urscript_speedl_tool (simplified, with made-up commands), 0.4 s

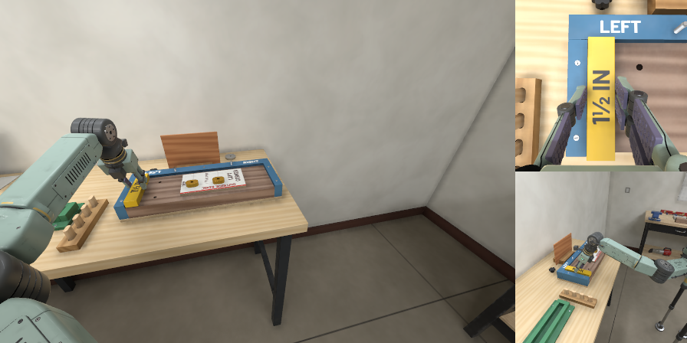R -423 396 582, -10 90 42, 97 0 22, 37. Base. Camera 492, 0 52 86, 100 0 0

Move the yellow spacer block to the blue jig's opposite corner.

speedl(in_tool([0.040, 0.031, -0.083, 0.00, 0.00, 0.00]), a=5)
rq_move(255)
set_base([0.000, 0.000, 0.000])
